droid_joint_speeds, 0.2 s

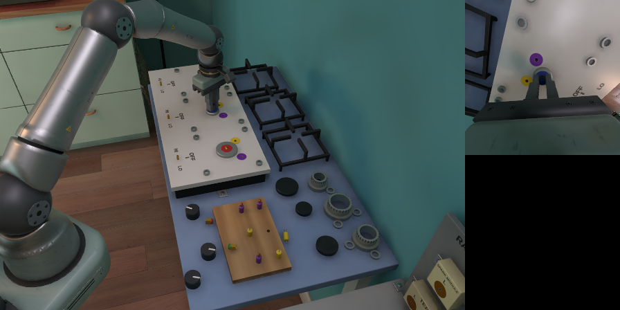R joints -2 51 -8 74 8 56 -82, 675 -33 84, 0 0 -100, -96 27 0, 13. Torso joints 558. Base. Camera -192 -582 854, 63 35 -69, 48 -88 0

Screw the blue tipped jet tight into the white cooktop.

[-0.24, 0.04, -0.42, 0.00, 0.40, 0.04, 1.85, 1.00, 0.000, 0.000, 0.000, 0.00]
